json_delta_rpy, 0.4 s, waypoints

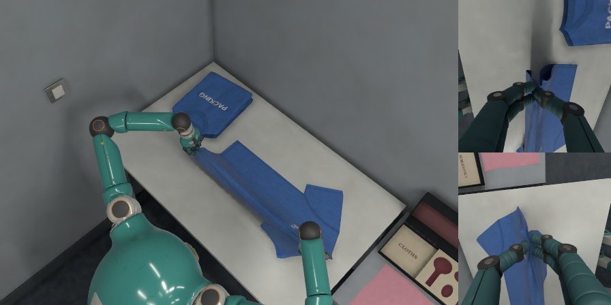R 484 -316 219, 22 -1 -97, -97 1 -22, 0, tips 0 -15 145, 12 1 147, -12 3 146. L 491 306 220, 22 -1 -97, 97 -1 22, 0, tips 0 7 145, 12 -5 146, -12 -6 146. Base. Camera -171 -560 1801, 39 40 -83, 71 -71 0

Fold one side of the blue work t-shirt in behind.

{"right": {"position": {"x": -11.2, "y": 0.4, "z": 42.3}, "rotation": {"roll": 0.2, "pitch": -4.8, "yaw": -0.1}, "thumb": {"thumb_x": 0.0, "thumb_y": 30.1, "thumb_z": -17.5}, "index": {"index_x": 0.0, "index_y": -24.4, "index_z": -14.6}, "middle": {"middle_x": 0.0, "middle_y": -21.1, "middle_z": -13.2}}, "left": {"position": {"x": -12.3, "y": 0.8, "z": 41.7}, "rotation": {"roll": 0.3, "pitch": -4.8, "yaw": -0.1}, "thumb": {"thumb_x": 0.0, "thumb_y": -30.5, "thumb_z": -19.8}, "index": {"index_x": 0.0, "index_y": 22.4, "index_z": -12.6}, "middle": {"middle_x": 0.0, "middle_y": 24.0, "middle_z": -13.4}}, "base": {"forward": 0.0, "left": 0.1, "turn_left": 0.0}}
